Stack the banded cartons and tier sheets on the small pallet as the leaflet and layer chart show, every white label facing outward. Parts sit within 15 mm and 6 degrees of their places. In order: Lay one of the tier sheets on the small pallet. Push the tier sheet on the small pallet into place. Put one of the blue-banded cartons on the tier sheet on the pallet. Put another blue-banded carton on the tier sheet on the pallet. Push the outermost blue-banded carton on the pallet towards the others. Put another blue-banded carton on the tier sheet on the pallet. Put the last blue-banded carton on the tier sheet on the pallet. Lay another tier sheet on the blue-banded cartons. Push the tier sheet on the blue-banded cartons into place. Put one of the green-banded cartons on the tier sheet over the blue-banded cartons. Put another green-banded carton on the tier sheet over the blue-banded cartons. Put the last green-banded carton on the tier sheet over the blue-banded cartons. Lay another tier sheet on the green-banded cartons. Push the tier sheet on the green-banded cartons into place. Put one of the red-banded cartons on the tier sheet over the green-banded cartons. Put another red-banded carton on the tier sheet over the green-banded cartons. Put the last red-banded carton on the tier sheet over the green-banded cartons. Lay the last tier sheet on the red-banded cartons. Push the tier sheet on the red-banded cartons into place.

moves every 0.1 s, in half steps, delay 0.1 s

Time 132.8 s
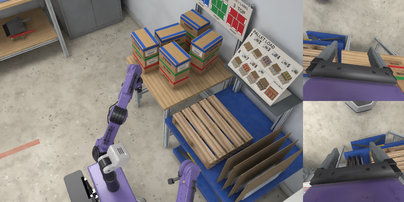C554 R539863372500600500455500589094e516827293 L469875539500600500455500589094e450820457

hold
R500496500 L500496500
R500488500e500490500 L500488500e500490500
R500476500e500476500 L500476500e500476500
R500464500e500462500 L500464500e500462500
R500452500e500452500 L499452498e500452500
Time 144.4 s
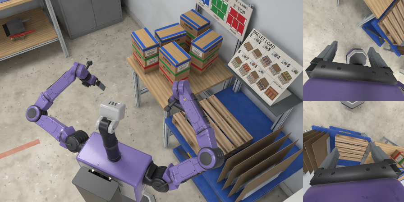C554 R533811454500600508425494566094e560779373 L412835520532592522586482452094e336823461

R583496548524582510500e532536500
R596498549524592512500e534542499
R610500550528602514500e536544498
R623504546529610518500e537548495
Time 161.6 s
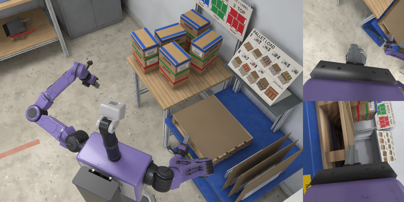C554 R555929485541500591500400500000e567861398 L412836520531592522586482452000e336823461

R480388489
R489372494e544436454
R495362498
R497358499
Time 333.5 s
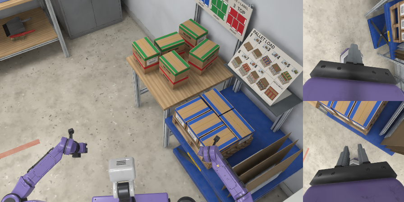C554 R575862419505588546592513464027e604830317 L402852420521591535598478497000e339826339

R655492492504540488500e490496461 L453486502
R656494489502540488504e492496471 L454486504501498502500
R656494489502540488500e492494482 L453486502
R657494491502540488500e496492491 L451486503
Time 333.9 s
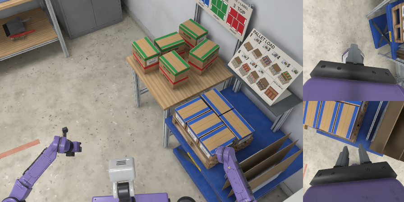C554 R600861417521587545583509444031e603830311 L394849420520592534598480497000e338826335

R655492492502540488500 L453486502499500503500
R655492492501540487503 L454486504
R653492493501540487500 L454486504499500503500
R651494493501540487500 L454486504
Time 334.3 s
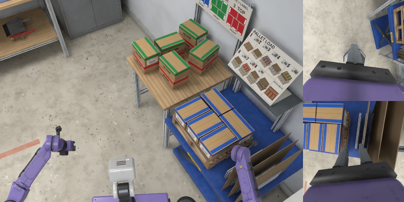C554 R626860415536585539569505427034e603829312 L387847421519592534598481497000e338826333

R642494493500538489500 L458486502501500502500
R627494493500534489500 L462488503
R597494494499526492500 L470492502
R566496496500518494500 L479494502
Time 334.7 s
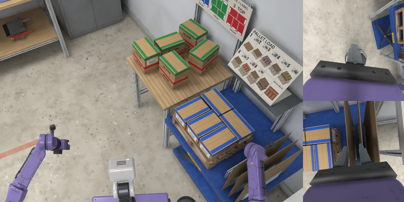C554 R649859414548583530552501415034e604828317 L380845421519592535598481497000e338827331

R534498499
R515498500
hold
hold
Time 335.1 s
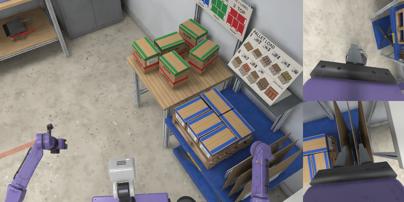C554 R655858413551582527547500412034e605828319 L378844421519592535598481497000e338827331

hold
R501500513
R503500527 L498500501499498503500
R508500551500498500500
R510502572500496500500 L498500501
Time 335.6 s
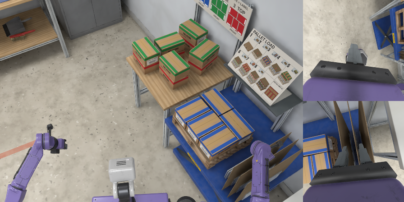C554 R656858416551582527547500412034e605828323 L378844421518592534598482498000e338827332

R513510577500496500500 L498500501
R510524570500496500500 L498500501500498500500
R507542547 L497500499
R504558524
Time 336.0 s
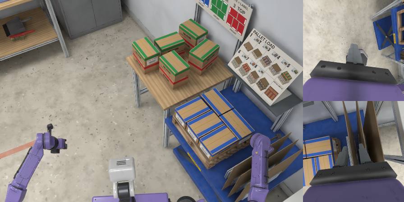C554 R658860426550582528549500413034e606829332 L377844422517592534598483498000e338827332

R501566508 L499500498
R501564502
R500550500
R500536500
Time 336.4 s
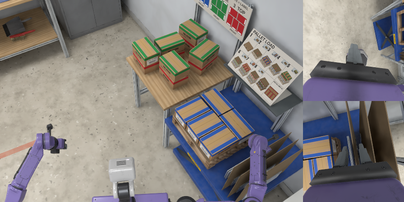C554 R658871430550582528549500413034e606829334 L377844421517592535598482499000e338827331

R499520498
hold
hold
R500500500500498500478
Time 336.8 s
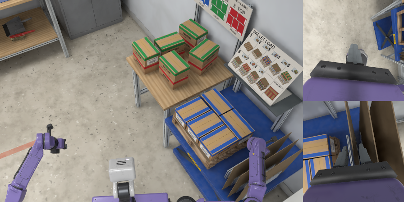C554 R658875429550582528549500413034e606830333 L377844421517592535598482499000e338827331

hold
hold
R500500500500500500500
R500500500500500500488
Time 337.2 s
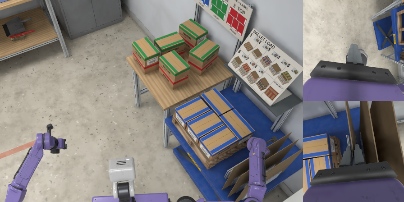C554 R658875430550582529550500413012e606830333 L377844421517592535598482499000e338827331

hold
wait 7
L497500499
hold
hold
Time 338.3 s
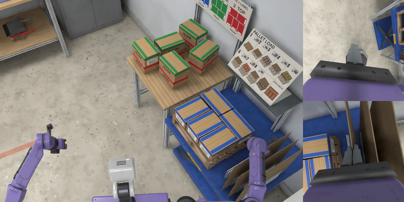C554 R658875430550582529550500413006e606830333 L377844421517592535598482499000e338827331

L500500500
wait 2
R500490500
R500476500
R500450500
R500428500
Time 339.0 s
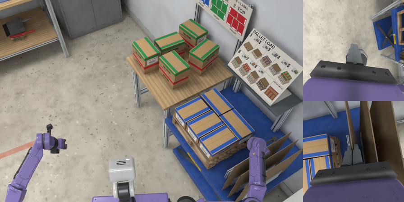C554 R658873430550582529550500413006e606829333 L377844421517592535598483499000e338827331

R498404501
R498388501
R498380501
R495380504
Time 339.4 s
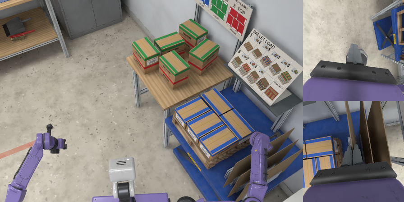C554 R658860430550582529550500413006e606829335 L377844421517592535598482499000e338827331

R483386516500494500500
R467394529500486500500
R445406549502474499500
R426414566501466497500
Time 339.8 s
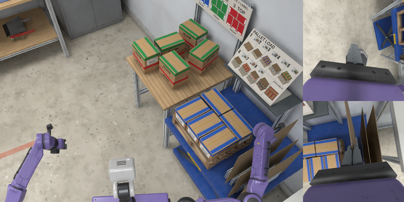C554 R655839432548582531554500416006e606827343 L377844421517592535598483499000e338827331

R412420580501460497500e488490570
R404422586499458498500
R402426588500458500500
R402428588502456499500
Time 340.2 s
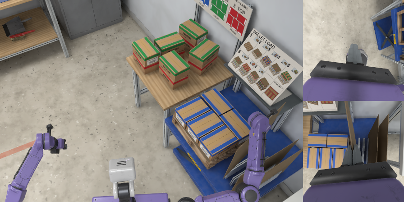C554 R643827443542582539569500428006e604825352 L377844421517592535598483499000e338827331

R406438591501456497500
R411450593497456493500
R419474601495458487500
R427494606492460482500
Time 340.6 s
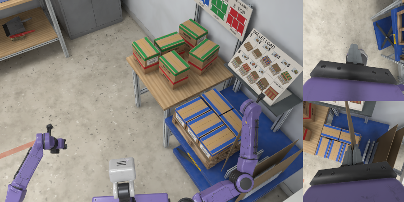C554 R625815461530582548587497450006e596819369 L377844421517592535598483499000e338827331

R434512612492460475500
R441524613491460473500e436492581
R443530613492462471500
R443534608493462468500
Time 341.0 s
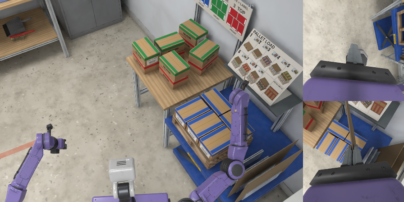C554 R614817479529581551595483472006e586816382 L377844421517592535598483499000e338827331

R444536588494466466500
R446536562497470462500
R449538528498476460500
R450542499499480455500
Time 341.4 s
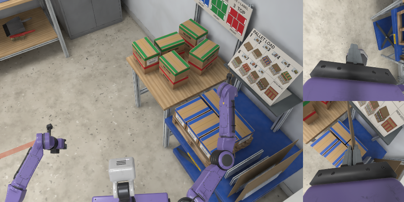C554 R606822493534577554594467489006e580817388 L377845422517592534598482499000e338827331

R450544480498484453500
R449544471498484453500
R448544468500486452500
R448544468500486454500
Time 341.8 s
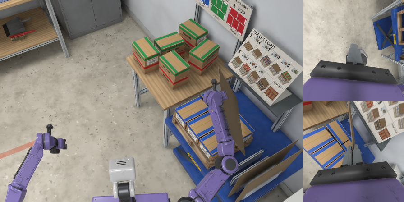C554 R597830491549565558580440500006e588825382 L377844421517592534598482499000e338827331

R449546467502486454500
R449546467502486454500e523526473
R448550470504484453500
R447556472505484455500
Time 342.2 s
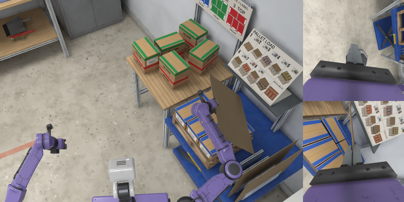C554 R589836487558552563564423505007e591828378 L377844421517592534598482499000e338827331

R446570479506482456500
R443586487507480460500
R442604496509478464500
R438616502508476466500
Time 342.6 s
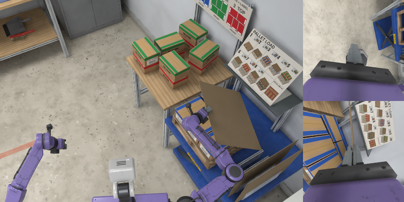C554 R579849483562532572539408507007e593834375 L377844421517592535598482499000e338827331

R437622505508474466500e486548512
R435624505510474468500e482554514
R437626505510472468500
R439624504513474469500
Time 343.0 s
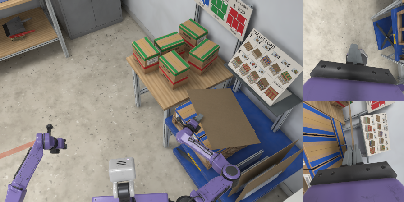C554 R568869484555517582520402507007e591842377 L377844421517592535598482499000e338827331

R442616502512476471500
R450604504512480476500
R462578503508484484500
R475552502506490489500
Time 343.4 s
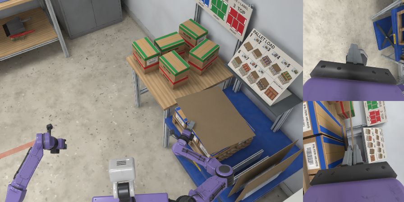C554 R559889484545503589504400501007e585850381 L377844421517592535598482499000e338827331

R487526499
R495512498501498497500
hold
hold
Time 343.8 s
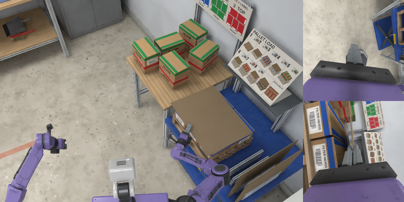C554 R556894484542500591500400500007e584851382 L377844421517592535598482499000e338827331

hold
R501506502
R499514503502498499500
R498532505
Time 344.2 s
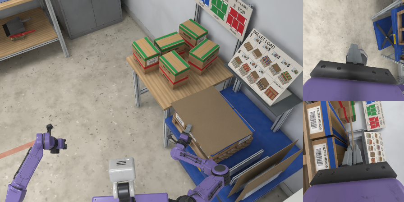C554 R557894485542500591501400500007e584851382 L377844421517592535598482499000e338827331

R497548503501496497500e484526504
R497560503e478532505
R498562501
R500554500
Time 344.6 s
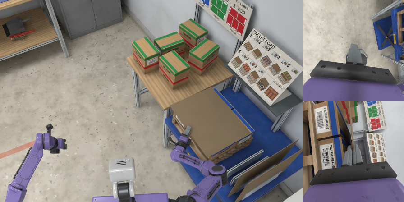C554 R556903485540499592500400499007e580856383 L377844421517592535598482499000e338827331

R499542498
R500528500
R500518500499500503517
hold
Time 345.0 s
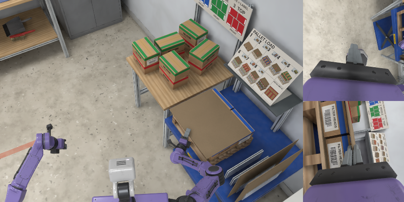C554 R556909485540499592500400499023e577859384 L377844421517592535598482499000e338827331

hold
R500502500500500500500
R499500498
R493500494
R485500489
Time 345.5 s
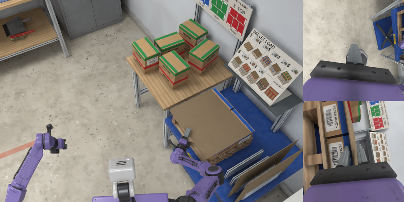C554 R556910485540500592500400500023e577859384 L377844421517592535598482499000e338827331

R468500481
R456500473
R456500473
R467500479
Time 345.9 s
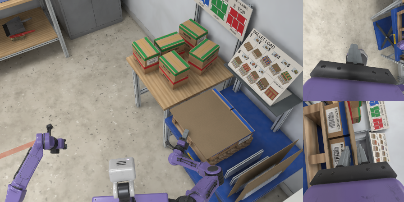C554 R551910482540500592500400500023e576859385 L377844421517592535598482499000e338827331

R482500488
hold
hold
hold
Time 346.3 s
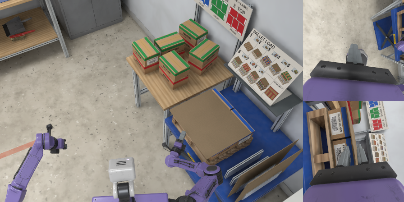C554 R548910480540500592500400500023e576860385 L377844421517592535598482499000e338827331

R500500500500500500476
hold
hold
hold
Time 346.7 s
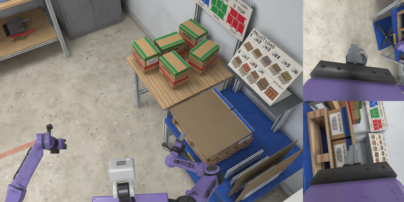C554 R547910480540500592500400500000e576860385 L377844421517592535598482499000e338827331

R500498500
R503496501
R506494504
R514494507
R522494512
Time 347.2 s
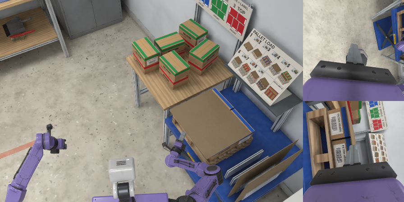C554 R548909480540500592500400500000e576859385 L377844421517592535598482499000e338827331

R528496514
R531498517
R531500517e507502495
R532500519
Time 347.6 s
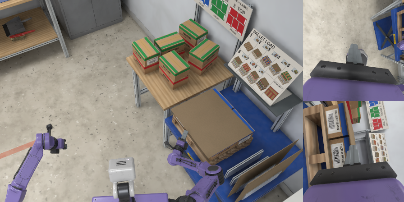C554 R553909483540500592500400500000e577858385 L377844421517592535598482499000e338827331

R532500519
R529500518
R526500515
R519500509
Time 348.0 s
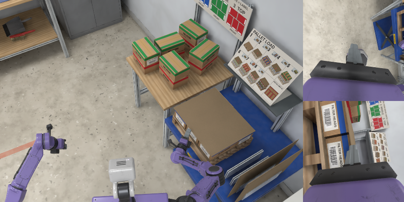C554 R558909486540500592500400500000e578858384 L377844421517592535598482499000e338827331

R511500506
hold
hold
hold
